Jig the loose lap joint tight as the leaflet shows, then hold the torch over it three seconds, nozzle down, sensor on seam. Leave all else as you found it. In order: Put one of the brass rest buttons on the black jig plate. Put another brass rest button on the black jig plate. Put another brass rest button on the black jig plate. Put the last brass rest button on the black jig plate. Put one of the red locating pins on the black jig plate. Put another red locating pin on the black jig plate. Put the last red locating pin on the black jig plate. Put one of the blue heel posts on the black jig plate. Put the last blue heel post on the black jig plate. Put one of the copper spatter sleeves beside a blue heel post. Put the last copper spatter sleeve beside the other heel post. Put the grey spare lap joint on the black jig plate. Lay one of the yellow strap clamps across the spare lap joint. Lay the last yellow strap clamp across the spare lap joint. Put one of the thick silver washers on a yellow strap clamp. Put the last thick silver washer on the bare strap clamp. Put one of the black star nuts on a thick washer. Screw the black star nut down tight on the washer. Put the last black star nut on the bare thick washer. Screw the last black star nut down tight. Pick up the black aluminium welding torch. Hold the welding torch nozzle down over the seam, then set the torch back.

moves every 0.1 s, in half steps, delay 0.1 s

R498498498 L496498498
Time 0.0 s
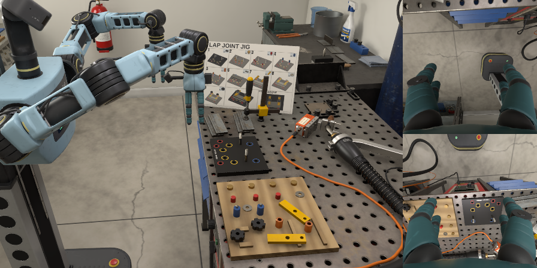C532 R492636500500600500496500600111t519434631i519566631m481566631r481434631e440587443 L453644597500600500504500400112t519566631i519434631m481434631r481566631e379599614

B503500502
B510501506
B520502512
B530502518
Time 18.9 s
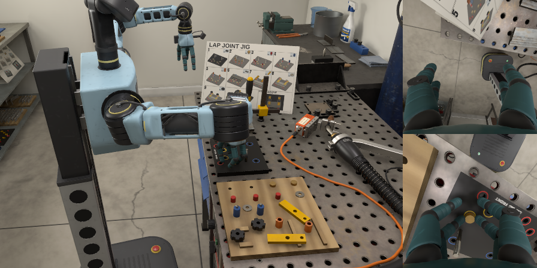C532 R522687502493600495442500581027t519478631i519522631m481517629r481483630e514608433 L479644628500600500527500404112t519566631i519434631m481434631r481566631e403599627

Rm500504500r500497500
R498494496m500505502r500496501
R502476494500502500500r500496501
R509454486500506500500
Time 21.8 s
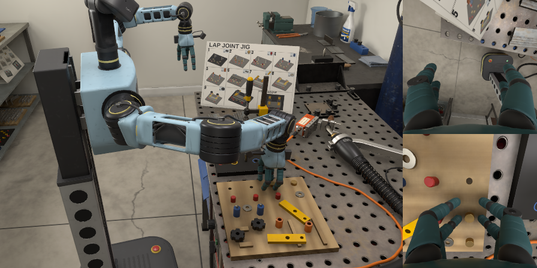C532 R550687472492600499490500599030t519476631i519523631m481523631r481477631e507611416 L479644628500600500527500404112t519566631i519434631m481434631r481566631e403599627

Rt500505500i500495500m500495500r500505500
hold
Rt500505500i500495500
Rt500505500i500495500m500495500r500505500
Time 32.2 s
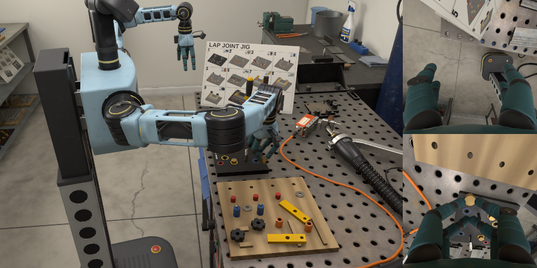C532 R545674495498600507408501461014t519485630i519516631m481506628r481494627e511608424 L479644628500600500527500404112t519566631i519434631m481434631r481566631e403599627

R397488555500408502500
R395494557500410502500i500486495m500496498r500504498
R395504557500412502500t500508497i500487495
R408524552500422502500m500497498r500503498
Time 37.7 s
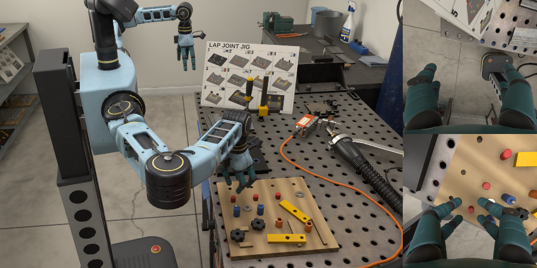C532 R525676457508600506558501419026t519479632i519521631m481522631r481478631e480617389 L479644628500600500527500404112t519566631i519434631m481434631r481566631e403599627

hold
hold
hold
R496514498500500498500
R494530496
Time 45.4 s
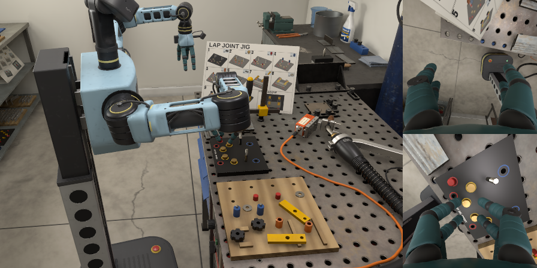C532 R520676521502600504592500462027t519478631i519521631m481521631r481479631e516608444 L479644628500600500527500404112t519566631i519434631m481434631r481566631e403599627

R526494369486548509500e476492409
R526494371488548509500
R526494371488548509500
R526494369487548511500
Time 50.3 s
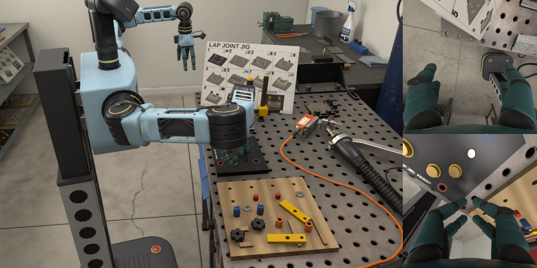C532 R521676492487597482579499439008t518488631i519513631m481513631r481487631e513608428 L479644628500600500527500404112t519566631i519434631m481434631r481566631e403599627

R463498602502452500500
R463496606502454500500
R463496606502456500500
R466502597502462500500
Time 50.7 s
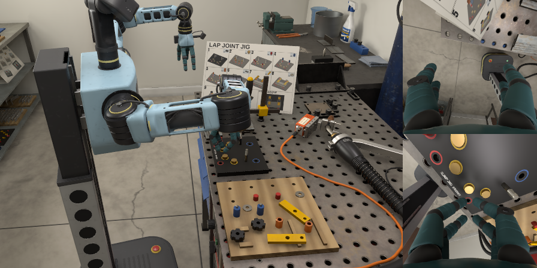C532 R516676510492597479593500463008t518488631i519513631m481513631r481487631e516607446 L479644628500600500527500404112t519566631i519434631m481434631r481566631e403599627

R470510581502468500500
R482522553
R489528528502490500500
R496524510
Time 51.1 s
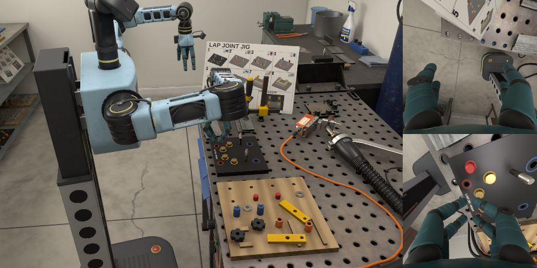C532 R510678525496597477598500482008t518488631i519513631m481513631r481487631e515609462 L479644628500600500527500404112t519566631i519434631m481434631r481566631e403599627

hold
hold
hold
hold
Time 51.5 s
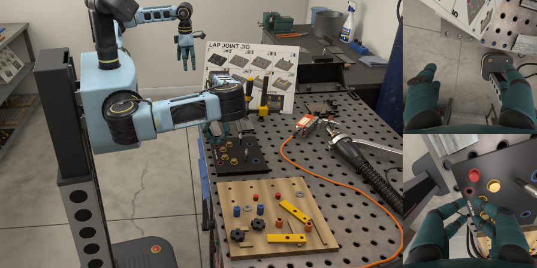C532 R510681526496597478599500483008t518488631i519513631m481513631r481487631e515611463 L479644628500600500527500404112t519566631i519434631m481434631r481566631e403599627

R503486482502504498500t500491500i500509500m500509500r500491500
R510474464502508500500
R519472437502520500500
R528478411500530500500e504480414
R533486393500540500500
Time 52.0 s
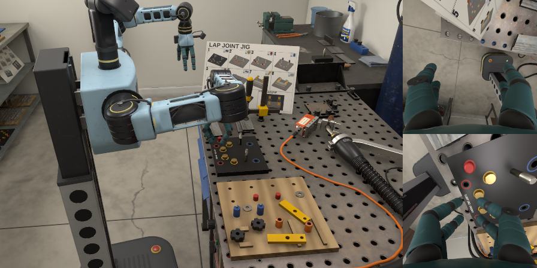C532 R512678521495598479598500479024t518479631i519520631m481520631r481480631e516609457 L479644628500600500527500404112t519566631i519434631m481434631r481566631e403599627

R535488385498546500500
R533490385498548500500
R533492387498548500500
R533492391500550500500
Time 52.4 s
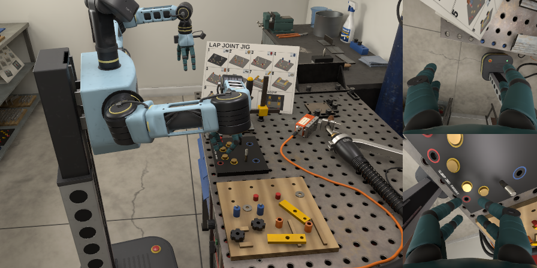C532 R518675503490598481589500455026t518479631i519521631m481521631r481479631e515607439 L479644628500600500527500404112t519566631i519434631m481434631r481566631e403599627

R533494391500550502500
R533494391500550502500
R533494391498550500500
R535492387498550500500e452504416
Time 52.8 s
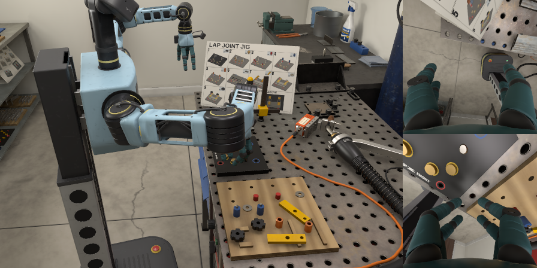C532 R523674485485598486573501431026t518479631i519521631m481521631r481479631e510608421 L479644628500600500527500404112t519566631i519434631m481434631r481566631e403599627

R535492385498548500500e449502424
R535494385498546500500
R533498391498542500500
R526508409498532500500
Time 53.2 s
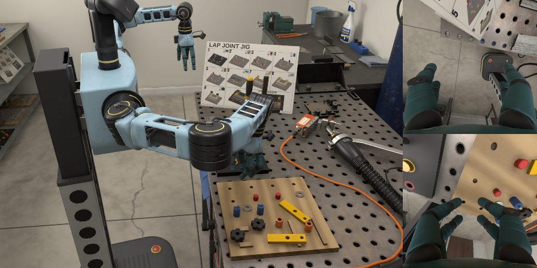C532 R530673467481598490550501413026t518479631i519521631m481521631r481479631e501609406 L479644628500600500527500404112t519566631i519434631m481434631r481566631e403599627

R519516433498522500500
R512514460
hold
hold
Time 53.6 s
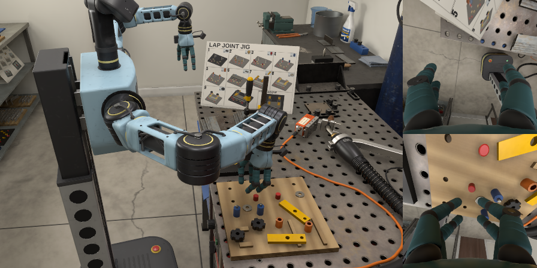C532 R534675454480598493536501407026t518479631i519521631m481521631r481479631e495612400 L479644628500600500527500404112t519566631i519434631m481434631r481566631e403599627

hold
hold
R500516500500502500500
R502534502
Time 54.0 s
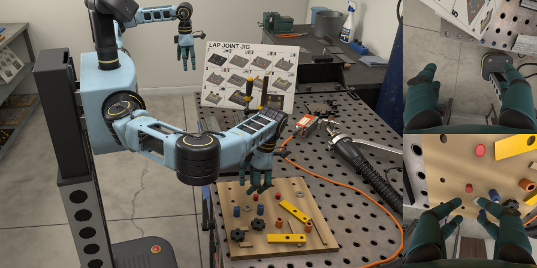C532 R534675453480598493536500407026t518479631i519521631m481521631r481479631e495612400 L479644628500600500527500404112t519566631i519434631m481434631r481566631e403599627

R502544504
R500544502
R498536500
R498526498
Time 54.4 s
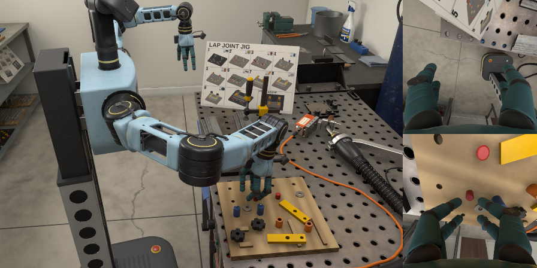C532 R535683454479598493535500406026t518479631i519521631m481521631r481479631e497613401 L479644628500600500527500404112t519566631i519434631m481434631r481566631e403599627

R498514500
R498506500
hold
Rt500504500i500495500m500496500r500505500
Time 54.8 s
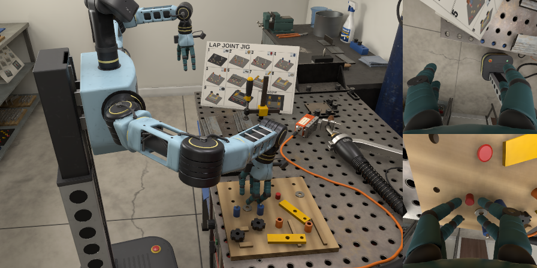C532 R534685454479598493535500406026t518479631i519521631m481521631r481479631e497614401 L479644628500600500527500404112t519566631i519434631m481434631r481566631e403599627

hold
Rt500504500i500495500m500496500r500505500
Rt500504500i500495500m500496500r500505500
Rt500504500i500496500m500496500r500504500
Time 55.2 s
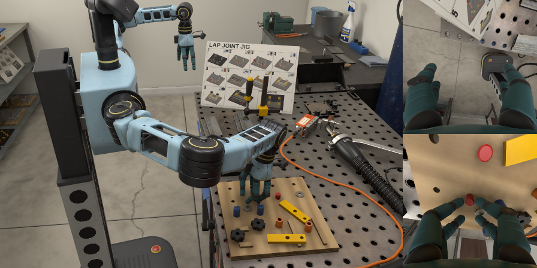C532 R534685454480598493535500406017t518483631i519517631m481518631r481483631e497614401 L479644628500600500527500404112t519566631i519434631m481434631r481566631e403599627

Rt500504500i500497500m500496500r500503500
Rt500503499i500494498m500495499r500505498
Rt500507497i500487494m500489495r500512495
Rt500511495i500480491m500484492r500517492
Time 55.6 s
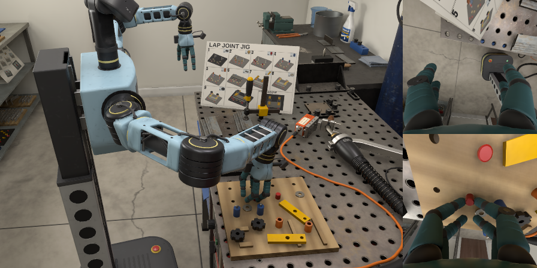C532 R534685454480598493535500406012t518486631i519514631m481512630r481489630e497614401 L479644628500600500527500404112t519566631i519434631m481434631r481566631e403599627

hold
R498496498t500512495i500480491m500489495r500511495
R498484498
R498470500
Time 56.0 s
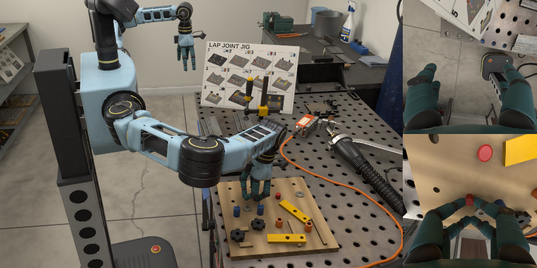C532 R534685454480598493535500406010t518487630i519513631m481507627r481495628e497614401 L479644628500600500527500404112t519566631i519434631m481434631r481566631e403599627

R494462510500498500500
R489460526500494500500
R482468551500484500500
R474478577500474500500e536478544
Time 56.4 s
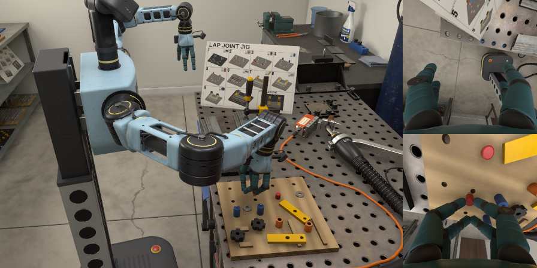C532 R533679456480598492537500407010t518487630i519513631m481507628r481495628e497613401 L479644628500600500527500404112t519566631i519434631m481434631r481566631e403599627

R466488597500464500500
R461492606500458500500
R461494606500454500500
R461496604500452500500
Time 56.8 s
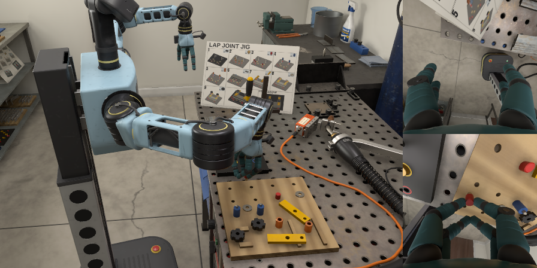C532 R528677473482598488556500417010t518487630i519513631m481507628r481495628e504610410 L479644628500600500527500404112t519566631i519434631m481434631r481566631e403599627

R463498600500452500500
R463496600502454500500
R463496598502454500500
R463496598502454500500e528494597
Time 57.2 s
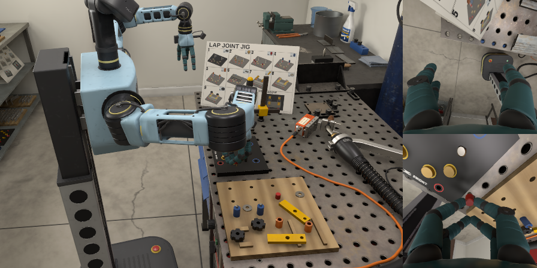C532 R522676490486598483577499436010t518487630i519513631m481507628r481495628e511608425 L479644628500600500527500404112t519566631i519434631m481434631r481566631e403599627

R463498600502452500500e521492601
R463496602502452500500
R463496606502454500500
R463498606502456500500
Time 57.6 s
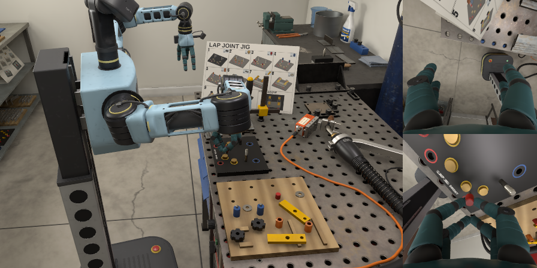C532 R516676508491597479591499460010t518487630i519513631m481507628r481495628e515607442 L479644628500600500527500404112t519566631i519434631m481434631r481566631e403599627

R466504597502462500500
R468510581502470500500
R480520553502480500500
R489528530
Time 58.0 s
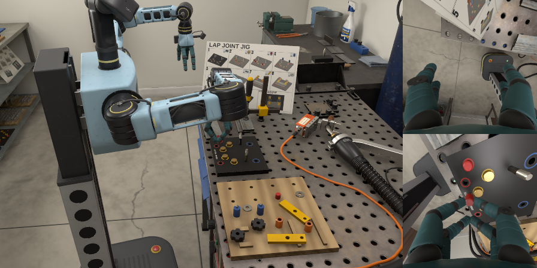C532 R511677524496597478598500480010t518487630i519513631m481507628r481495628e515608459 L479644628500600500527500404112t519566631i519434631m481434631r481566631e403599627

R496524510
hold
R500502498502500498500
hold
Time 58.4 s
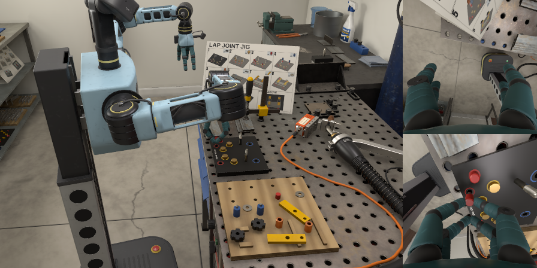C532 R510680527496597478599500483010t518487630i519513631m481507628r481495628e515611464 L479644628500600500527500404112t519566631i519434631m481434631r481566631e403599627

hold
hold
R498502496
R498506496
R498510496
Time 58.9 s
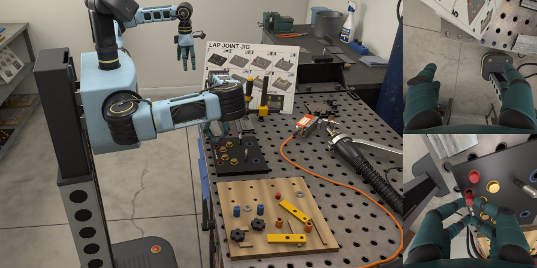C532 R510680527497598479599500483010t518487630i519513631m481507628r481495628e515610463 L479644628500600500527500404112t519566631i519434631m481434631r481566631e403599627

R498514496
R498516498
R498518498
R498516498
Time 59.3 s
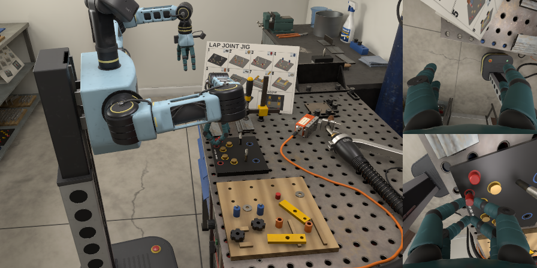C532 R510683526497598479599500483010t518487630i519513631m481507628r481495628e515612463 L479644628500600500527500404112t519566631i519434631m481434631r481566631e403599627

R498514496
hold
hold
hold
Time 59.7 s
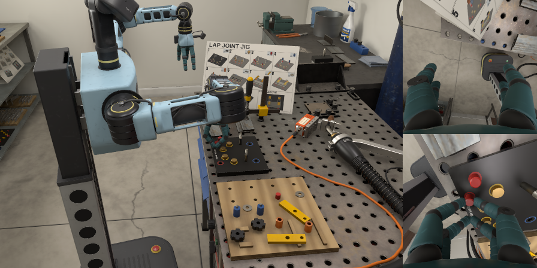C532 R510685526497598478599500483010t518487630i519513631m481507628r481495628e515613464 L479644628500600500527500404112t519566631i519434631m481434631r481566631e403599627

Rt500509496i500485494m500492496r500508496
Rt500503499i500495498m500497499r500503499
Rt500499500i500501500m500501500r500499500
R500500498t500497500i500503500m500503500r500497500
Rt500495500i500505500m500505500r500495500
Rt500493501i500507500m500509502r500489502
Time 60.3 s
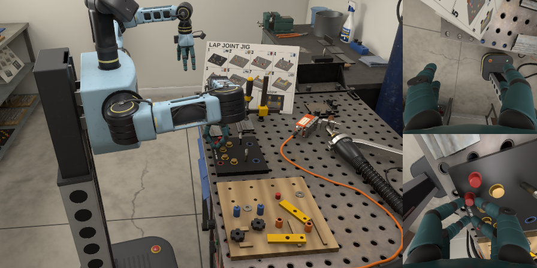C532 R510685526497598479599500483015t518484630i519515631m481509628r481493628e515613464 L479644628500600500527500404112t519566631i519434631m481434631r481566631e403599627

Rt500495500m500510502r500488502
Rt500498500i500503500m500508502r500490502
R498494498m500506501
R500474496500502500500
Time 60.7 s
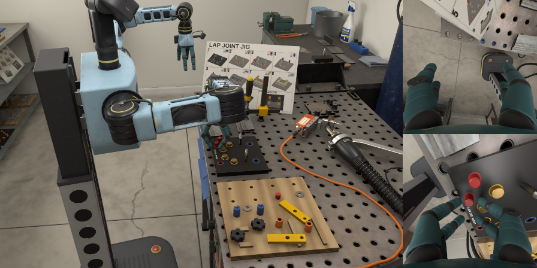C532 R510686526497598479599500483026t518479631i519521631m481519630r481481630e515613464 L479644628500600500527500404112t519566631i519434631m481434631r481566631e403599627

R502452490500510500500m500502501r500498501
R515440471502526500500
R528442449502544500500
R545454424504564498500e504474412
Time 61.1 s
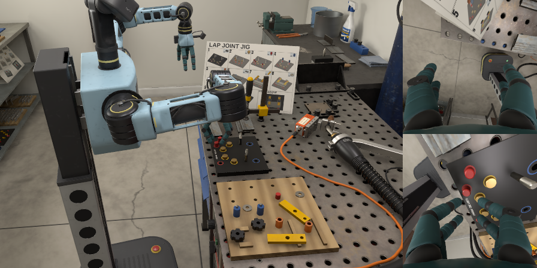C532 R511678524495598480597500474026t518479631i519521631m481521631r481479631e515610461 L479644628500600500527500404112t519566631i519434631m481434631r481566631e403599627

R556470404504578498500e501482398
R563484397504588498500e493488386
R563494395504592498500
R561498399502594496500
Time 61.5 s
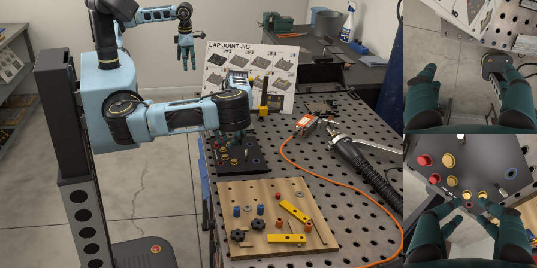C532 R521673509488598487575500434026t518479631i519521631m481521631r481479631e516607444 L479644628500600500527500404112t519566631i519434631m481434631r481566631e403599627

R557498400502592496500
R556498402500592496500
R556498402500592496500
R556500402500592496500
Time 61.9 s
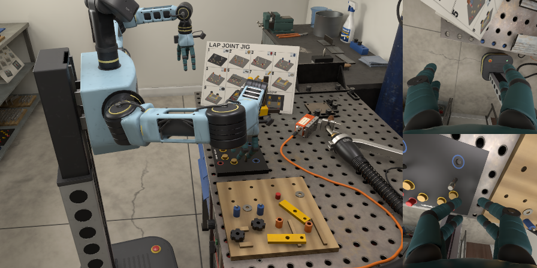C532 R532673492485599496529501404026t518479631i519521631m481521631r481479631e512607426 L479644628500600500527500404112t519566631i519434631m481434631r481566631e403599628

R559500401500592494500
R561498399498592494500e463504436
R563498395496590494500e462498444
R559502399496582496500
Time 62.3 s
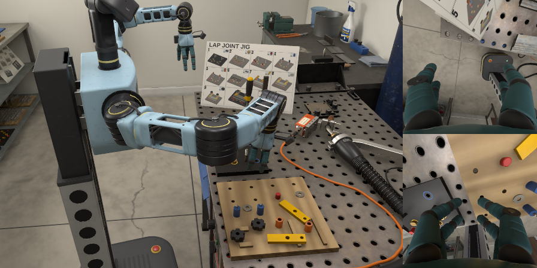C532 R542673476488599504474501403026t518479631i519521631m481521631r481479631e505609413 L479644628500600500527500404112t519566631i519434631m481434631r481566631e403599627

R552506410498570496500
R539516434498550498500
R526524455498530498500
R513522477498514498500
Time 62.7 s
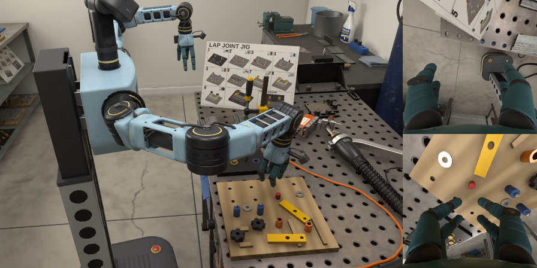C532 R551675462491599507439501420026t518479631i519521631m481521631r481479631e500610406 L479644628500600500527500404112t519566631i519434631m481434631r481566631e403599627

R502512490498506498500
hold
hold
hold
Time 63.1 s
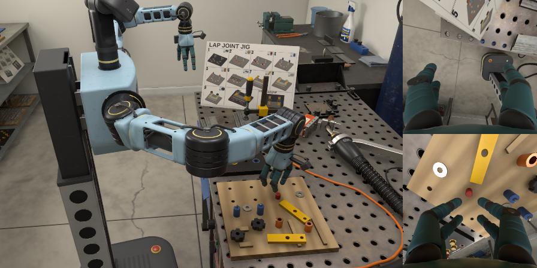C532 R552677460493599507436500423026t518479631i519521631m481521631r481479631e500611405 L479644628500600500527500404112t519566631i519434631m481434631r481566631e403599627

hold
R500514500
R500530500
R500540500
R500540500
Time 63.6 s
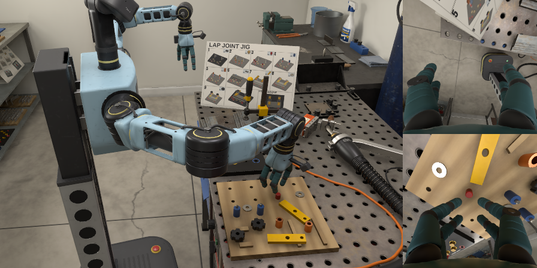C532 R552679460492599507436500423026t518479631i519521631m481521631r481478631e500611405 L479644628500600500527500404112t519566631i519434631m481434631r481566631e403599627

R498532500500500500500
R498524500t500504501i500495500m500495500r500506500
hold
Rt500504500i500495500m500495500r500506500
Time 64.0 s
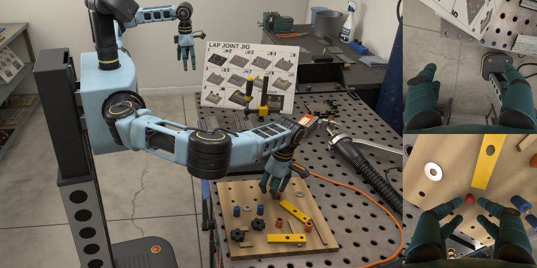C532 R552685460492599507436500423024t518480631i519520631m481520631r481480631e501613406 L479644628500600500527500404112t519566631i519434631m481434631r481566631e403599627

Rt500506500i500495500m500495500r500505500
Rt500503499i500497499m500497499r500504499
Rt500507498i500491497m500491497r500510497
Rt500510495i500484493m500485493r500515493
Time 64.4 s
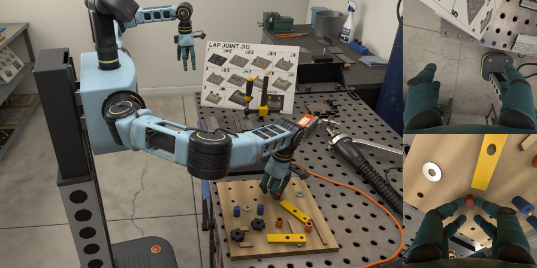C532 R552686460492599507436500423014t518485631i519515631m481515631r481486631e501613406 L479644628500600500527500404112t519566631i519434631m481434631r481566631e403599627

Rt500512495i500481492m500483492r500517492
R498496498m500488494
R498484498t500511496i500481492
R496468500500498500500
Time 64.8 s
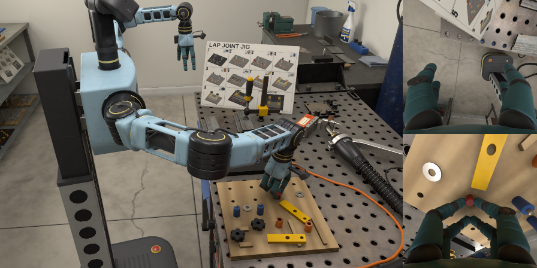C532 R552686460492599507436500423010t518487630i519514630m481506628r481495628e501613406 L479644628500600500527500404112t519566631i519434631m481434631r481566631e403599627

R488460509500494500500
R477458521500488500500
R456468542500476500500
R437478559500462500500
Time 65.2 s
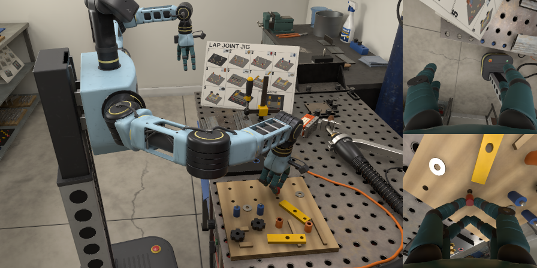C532 R551680461492599507439500421010t518487630i519513630m481506628r481495628e501612405 L479644628500600500527500404112t519566631i519434631m481434631r481566631e403599627

R423488573500450500500e513486519
R416492576500442502500
R416494576500440502500
R418496576500438502500
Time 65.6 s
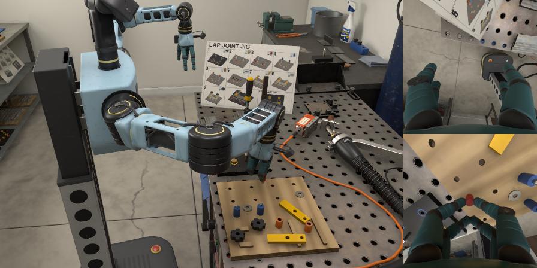C532 R539677473491600504461500408010t518487630i519513630m481506628r481495628e502610408 L479644628500600500527500404112t519566631i519434631m481434631r481566631e403599627

R418496576500438500500
R418496576502438500500
R416496578502438502500e530486555
R414496578502440502500
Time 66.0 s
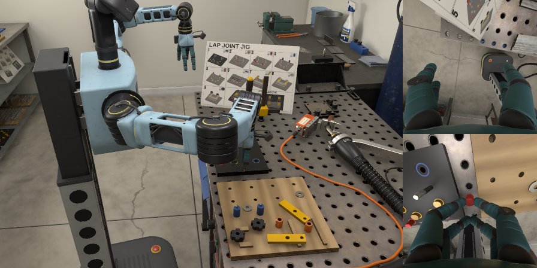C532 R526677486491600500497499400010t518487630i519513630m481506628r481495628e506608414 L479644628500600500527500404112t519566631i519434631m481434631r481566631e403599627

R421502572500446502500
R431508563502456500500
R452520544502472500500
R471528523502486502500
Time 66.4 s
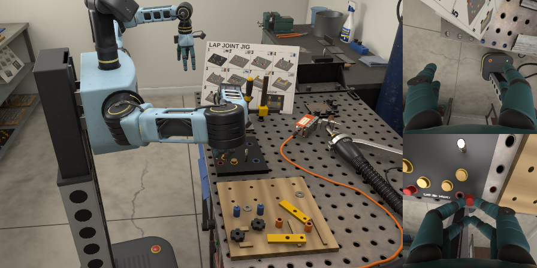C532 R512677498491600496529499404010t518487630i519513630m481506628r481495628e511606426 L479644628500600500527500404112t519566631i519434631m481434631r481566631e403599627

R488524507
hold
hold
hold
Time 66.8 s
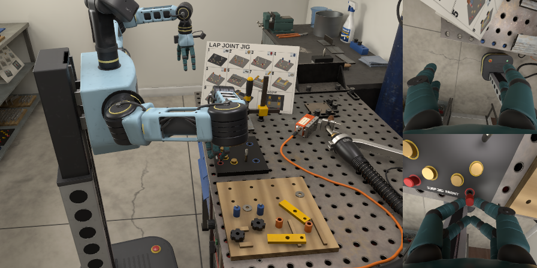C532 R509681502490599496535500406010t518487630i519513630m481506628r481495628e513608429 L479644628500600500527500404112t519566631i519434631m481434631r481566631e403599627

hold
R498502498
R500506498
R500512498
R498514498
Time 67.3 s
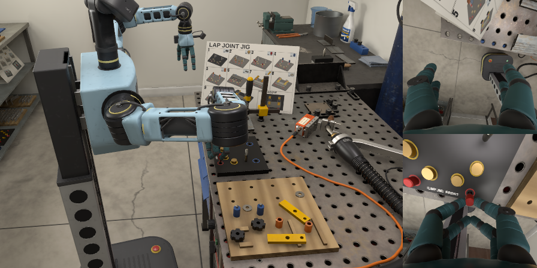C532 R509681502490599496535500406010t518487630i519513630m481506628r481495628e513608429 L479644628500600500527500404112t519566631i519434631m481434631r481566631e403599627

R498516498
R498518498
R498518498
R498514498
